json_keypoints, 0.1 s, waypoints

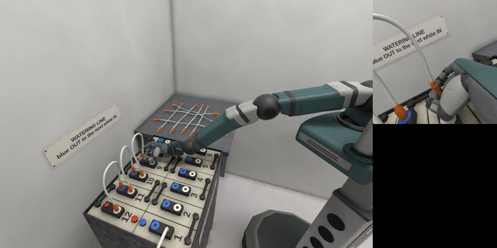R 394 780 901, -20 90 -38, 97 25 7, 0, tips 17 36 105, 19 57 108, 6 45 63. Base. Camera -250 785 1479, 79 -28 -54, -34 -94 -1
{"arm": {"points": [418.1, 672.1, 946.6, 383.9, 778.0, 900.4, 403.2, 783.0, 901.9], "thumb": [17.2, 36.0, 104.9], "index": [18.7, 57.4, 107.5], "middle": [6.4, 44.8, 63.1]}, "base": [0.0, 0.0, 0.000]}

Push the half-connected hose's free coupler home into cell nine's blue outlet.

{"arm": {"points": [417.7, 672.1, 942.9, 383.8, 777.9, 896.5, 403.1, 782.8, 897.9], "thumb": [21.2, 59.0, 89.7], "index": [23.7, 34.4, 89.9], "middle": [6.5, 44.8, 63.0]}}
